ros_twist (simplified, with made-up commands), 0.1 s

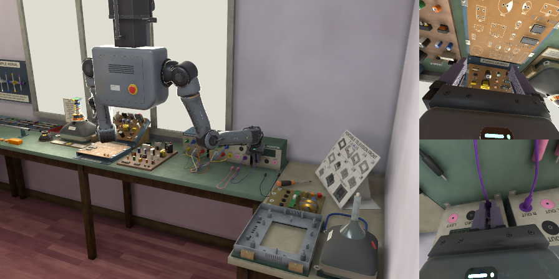R 505 -484 56, 39 -1 -92, 3 100 0, 13. L 336 439 184, 39 -1 -92, 2 100 0, 94. Base. Camera -1499 -1006 887, 87 36 -33, 38 -92 0

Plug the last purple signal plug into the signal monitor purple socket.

right_twist: {linear: {x: 0.043, y: 0.004, z: 0.011}, angular: {x: -0.04, y: -0.07, z: 0.00}}
right_gripper: {position: 0.000}
left_twist: {linear: {x: 0.000, y: 0.000, z: 0.000}, angular: {x: 0.00, y: 0.00, z: 0.00}}
left_gripper: {position: 0.094}
cmd_vel: {linear: {x: 0.000, y: 0.000}, angular: {z: 0.00}}
